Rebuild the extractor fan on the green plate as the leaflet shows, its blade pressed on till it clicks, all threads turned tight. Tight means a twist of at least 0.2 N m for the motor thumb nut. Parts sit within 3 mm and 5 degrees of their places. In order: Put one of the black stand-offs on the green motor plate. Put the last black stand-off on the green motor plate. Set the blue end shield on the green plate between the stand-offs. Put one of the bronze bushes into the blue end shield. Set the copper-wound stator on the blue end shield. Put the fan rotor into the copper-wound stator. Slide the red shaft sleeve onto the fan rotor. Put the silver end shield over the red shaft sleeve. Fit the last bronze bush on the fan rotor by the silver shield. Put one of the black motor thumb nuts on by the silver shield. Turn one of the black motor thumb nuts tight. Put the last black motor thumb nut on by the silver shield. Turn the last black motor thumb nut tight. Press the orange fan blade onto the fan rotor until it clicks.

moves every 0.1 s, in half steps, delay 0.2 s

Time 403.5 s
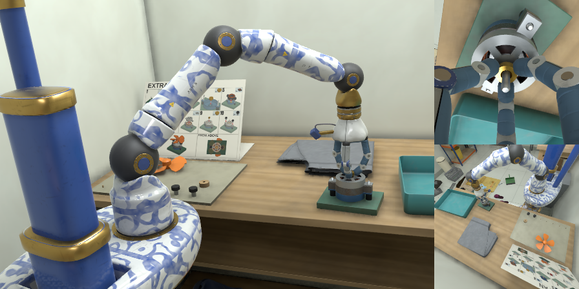C519 R575627540500600500546500589016t500483646i514508646m487507646e499535532

Ri501501500m499500500
Rt500499500
hold
R500498500i500500499m500500499
R500486500e497500505
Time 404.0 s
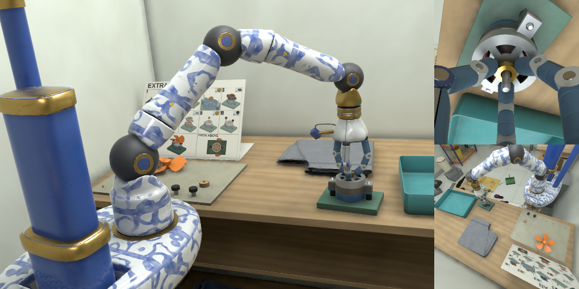C519 R575627540500600500546500589020t500481646i516509646m485508647e499535532

R500474500t500502500i498499500m503499500
R500482500t500504501i497499501
hold
R500500500t500502500m501500500
Rt500504498i495497498m506497498
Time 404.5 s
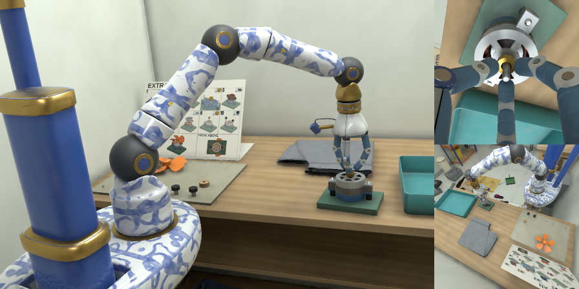C519 R575623540501600500546500589016t500483647i515508647m487507646e498535532

Rt500502500i498499500m501500500
Rt500503499i497498498m503498498
R500506500t500505498i494496497m505497497
R500512500t500500501i501500501m498501501
R500514500
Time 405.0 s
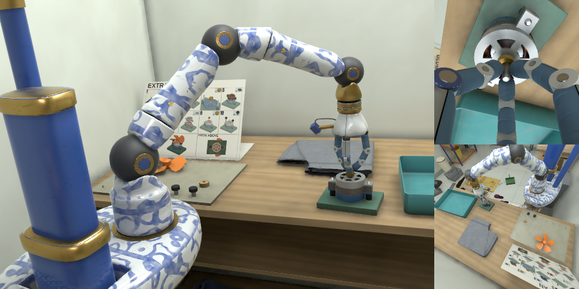C519 R575623540500600500546500589008t500487646i511506646m490506645e498535532

R500516500t500498502i503502502
R500520500
R500522500t500498500i504502502m497502502
R500526500m496502502
R500530500i505503503
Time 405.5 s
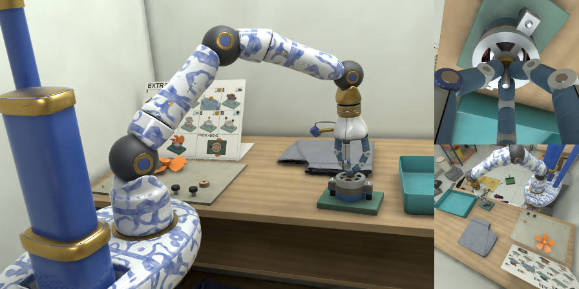C519 R575625540501600500546500589007t500488647i510505645m490506645e498535533

Rt500498501m495503503
Rt500499501i504503503m496503503
Rt500503499i499500500m502499500
Rt500506498i495497498m506497498
R500526500t500507496i493496496m508496496
R500514500t500506497i494496497
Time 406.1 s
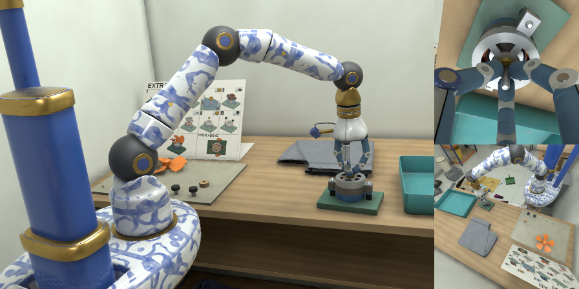C519 R575626540501600500546499589007t500487646i510505644m490505644e498535533

R501500502t500504498i495497498m504497498
R501490502t500501500i498499500m501499500
R498482501t500499500i501501500m499501500
R496464501499500498500t500498500i501501500m499501500
R488452502495498494500t500498500i502501500m498501500
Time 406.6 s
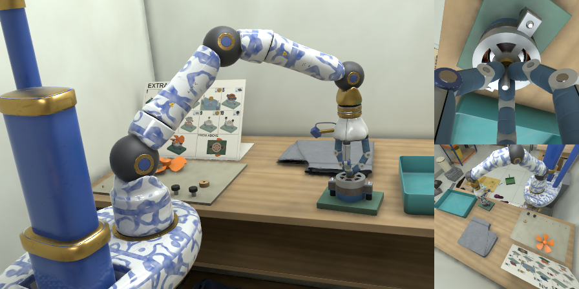C519 R575626540500600499546500589004t500489645i509505644m492505644e498535532

R469454510490498485500t500497500i503501500m498501500
R451462516484498474500t500493501i507504501m494504501
R443472518482498468500t500490501i509505502m490505502
R441480519480498470500i508505502m491505502
R441486519480498470500i506503502m493504502e406468524
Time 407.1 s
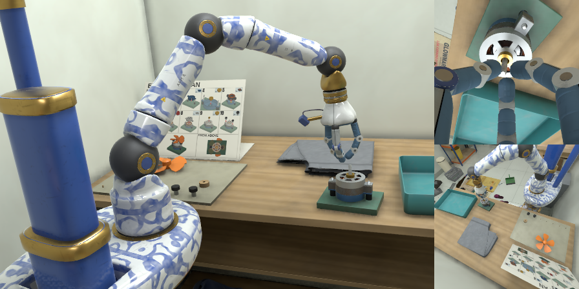C519 R569615542512599493545501589013t500484645i512507644m489507644e485525534

R441492519480498470500t500498500
R438494519479498471500
R437496520479498471500i501501500
R432498521479498471500
R425498522478498469500m499500500
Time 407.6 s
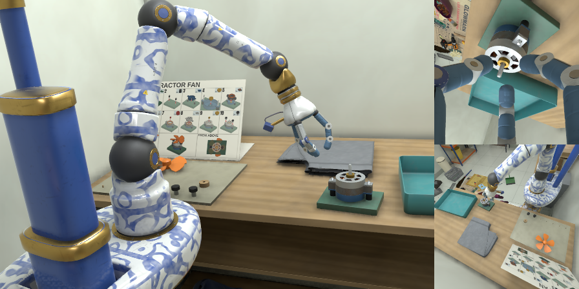C519 R553611546541588476544504590032t500476646i521512647m479512647e459516540

R418500526479498471500e379536554
R409502530480498472500
R402502531482498478500
R397504529487498487500
R397508529
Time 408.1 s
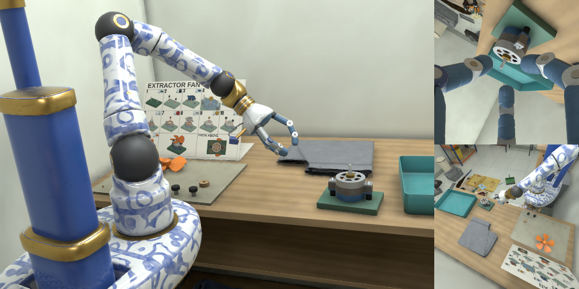C519 R532610552564567463543508590033t500476646i521512646m478512647e428523551

R397512529499500506500
R400514529504498517500
R406516527509498526500
R413518527514498533500
R424520523518498535500
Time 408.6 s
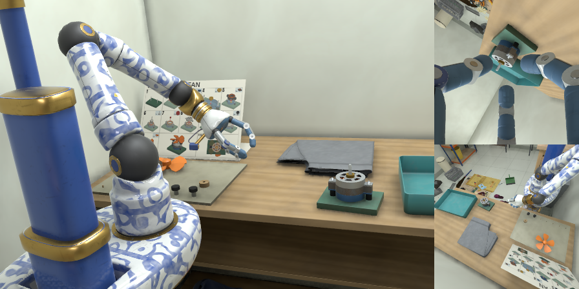C519 R503612559566565462541511590033t500476646i521512646m478512647e410524543

R433520519518498535500
R437520518516498536500
R443520518516498536500
R447522517518498535500
R450526515521498535500
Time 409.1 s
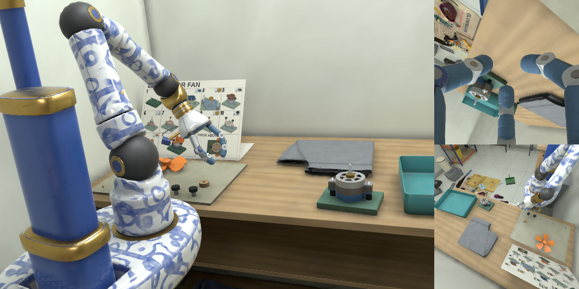C519 R482618565544586475536509593033t500476646i521512646m478512647e419513528

R453530512521498535500
R458536511518498535500
R463542512516498533500
R475540507517498527500
R488534504514498520500
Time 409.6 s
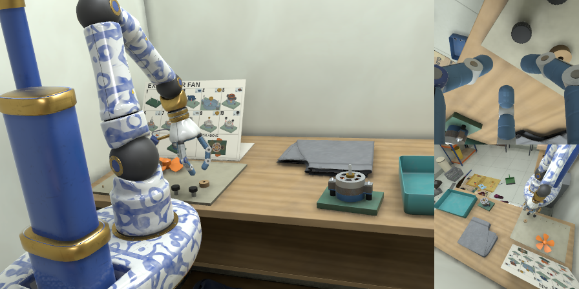C519 R468626569515598491533504594033t500476646i521512646m478512647e431508522

R496520501507498512500
R498506501
hold
hold
R506514501
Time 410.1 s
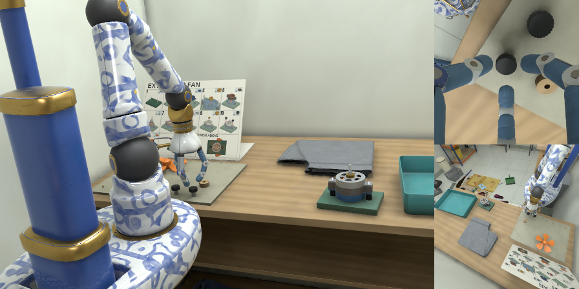C519 R464634570500600499531501595033t500476646i521512646m478512647e435509526

R511528501t500502500i498499500m503499500
R508530501t500504500i496498500m505498500
R503526500m505497500
R502516499t500504501i496498500m505497500
Rt500504501i496497500
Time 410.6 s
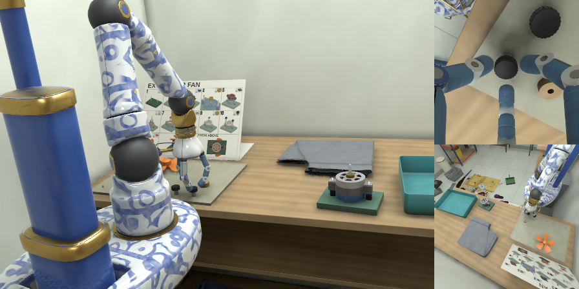C519 R466638571500600499531501595030t500477646i520512646m480512647e435511532

Rt500500499i500499500m501499499
Rt500503498i495497497m506496497
Rt500508496i490494494m511493494
Rt500511496i487493493m514492493
R500496500m513493493
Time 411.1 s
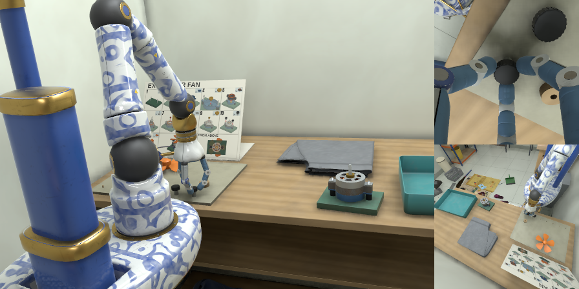C519 R466641570500600500531500595023t500480646i517510647m484509647e435512534

R502480499
R510460497
R531448490
R553442483
R574444476e525488461
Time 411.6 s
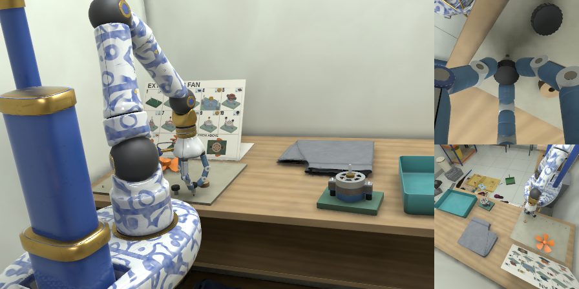C519 R467636570500600500531500595020t500481646i516509646m485509646e435510529

R587450473
R594458473
R597466470
R598470469
R597474470
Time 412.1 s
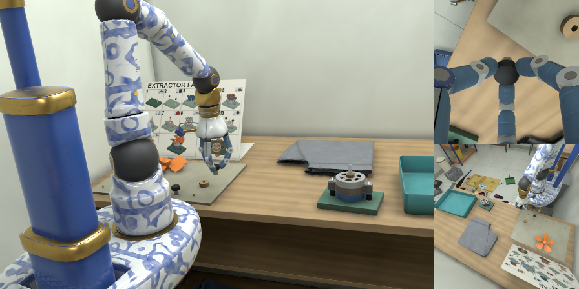C519 R487622564500600500531500595020t500481646i516509646m485509646e443507520

R600478471
R601482469
R600484468499500498500
R600484468
R598486469e557532544
